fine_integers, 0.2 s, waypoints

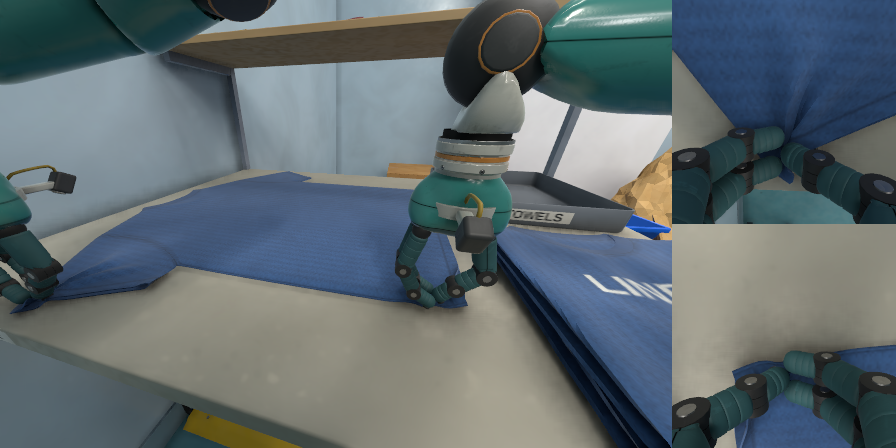R 421 -42 14, 0 0 -100, 2 100 0, 0, tips 0 -5 140, 12 8 143, -12 7 143. L 307 431 14, 0 0 -100, -1 -100 0, 0, tips 0 7 140, 12 -8 143, -12 -8 143. Base. Head 14 26. Camera 191 23 207, 87 22 -43, 25 -97 0
42120,-4210,1420,-257,-31369,-70,0,0,-505,13984,1152,806,14256,-1151,725,14270,30725,43101,1414,-31409,144,-25,0,0,668,14041,1151,-807,14280,-1152,-845,14284,0,0,0,2489,4489

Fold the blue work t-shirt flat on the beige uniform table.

42048,-4011,1126,-250,-31362,-74,843,0,-1401,14429,1151,1404,14603,-1151,1360,14559,30719,43096,1171,-31416,145,-9,987,0,1454,14432,1152,-1408,14580,-1151,-1443,14581,1,20,0,2465,4477
